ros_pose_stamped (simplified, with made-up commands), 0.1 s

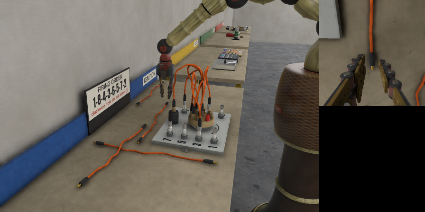R 715 -303 73, -4 -13 -99, 96 -29 -1, 27. Base. Camera 787 1130 572, -2 -93 -37, -100 2 1
pose: {position: {x: 0.7154, y: -0.3027, z: 0.0727}, orientation: {x: 0.800, y: 0.596, z: -0.057, w: 0.039}}
gripper: {position: 0.0270}
base: {forward: 0.0000, left: 0.0000, turn_left: 0.000}

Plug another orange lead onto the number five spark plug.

pose: {position: {x: 0.7155, y: -0.3005, z: 0.0725}, orientation: {x: 0.800, y: 0.596, z: -0.057, w: 0.038}}
base: {forward: 0.0002, left: 0.0000, turn_left: 0.000}
